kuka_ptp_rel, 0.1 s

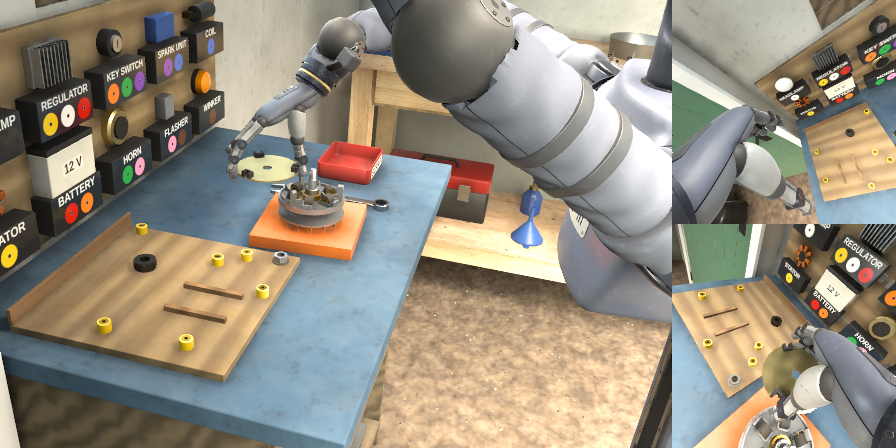R joints 112 45 -108 105 92 -45 41, 558 -96 137, -10 23 -97, 90 43 1, 96, tips 0 10 125, 21 124 112, 3 118 123, -14 118 118, -29 119 90. L joints 125 20 -75 66 -100 104 -132, 580 119 443, 0 0 -100, -100 -9 0, 96, tips 15 12 123, 21 -106 124, 4 -106 125, -13 -107 122, -28 -104 102. Torso joints 604. Base. Camera 331 877 570, 12 -88 -46, -98 -17 6

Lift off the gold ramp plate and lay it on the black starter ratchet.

R: PTP_REL {A1 -2.12, A2 -4.03, A3 0.50, A4 -4.91, A5 0.22, A6 0.72, A7 -0.85}
R: GRIP(81.3)
L: PTP_REL {A1 -0.05, A2 0.03, A3 -0.01, A4 0.07, A5 -0.01, A6 -0.03, A7 0.04}
